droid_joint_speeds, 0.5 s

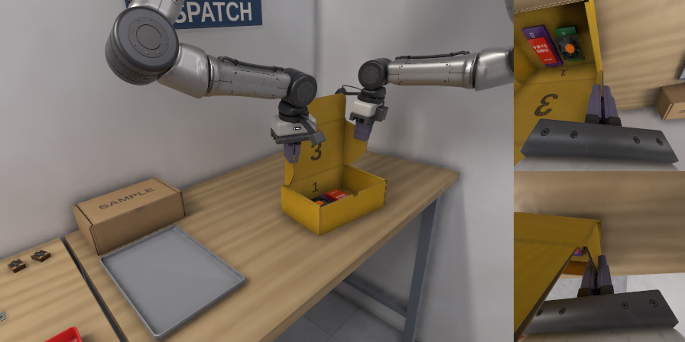R joints -16 27 -49 117 5 -77 -1, 181 -101 1039, 11 14 -98, 81 -58 1, 2. L joints -42 18 -46 118 -30 -74 74, 27 95 1038, 16 7 -98, -36 93 1, 2. Torso joints 737. Base. Camera -725 72 1321, 91 14 -39, 12 -99 -6

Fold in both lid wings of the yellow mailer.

[-0.40, -0.09, 0.19, -0.03, -0.40, 0.52, 0.59, 1.00, -0.13, -0.37, 0.09, -0.29, -0.61, 0.11, 0.72, 1.00, 0.001, 0.000, 0.000, 0.000]
